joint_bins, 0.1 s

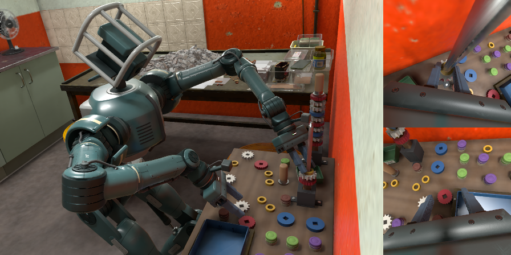R joints 115 53 -124 132 -130 53 77, 463 -161 95, 62 20 -76, 30 -95 -1, 63. L joints 109 19 -118 80 -88 34 30, 635 12 134, 54 -40 -74, -59 -81 0, 27. Torso joints 265. Base. Camera 675 -863 741, -38 80 -46, 92 37 -12

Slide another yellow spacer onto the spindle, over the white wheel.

128 128 128 128 128 128 128 145 128 128 128 128 128 128 128 97 128 128 128 128
